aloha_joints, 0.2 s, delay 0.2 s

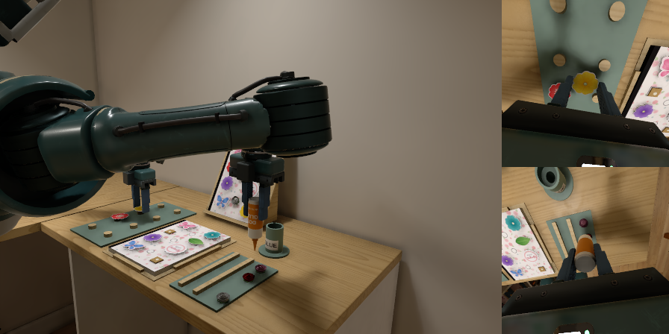R joints 107 58 -106 109 -82 85 -130, 434 -267 149, 1 0 -100, -1 -100 0, 30. L joints 87 44 -101 99 -94 78 -131, 468 195 45, 0 0 -100, -12 -99 0, 44. Torso joints 362. Base. Camera -149 -717 419, 76 61 -23, 63 -78 2
[1.526, 0.760, -1.757, 1.734, -1.643, 1.360, -2.278, 0.40, 1.867, 1.017, -1.855, 1.909, -1.439, 1.486, -2.270, 0.28, 0.362, 0.000, 0.000, 0.000]

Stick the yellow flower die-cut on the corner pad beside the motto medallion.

[1.538, 0.585, -1.779, 1.872, -1.664, 1.357, -1.963, 0.39, 1.870, 1.018, -1.854, 1.909, -1.437, 1.489, -2.271, 0.23, 0.360, 0.000, 0.000, 0.000]
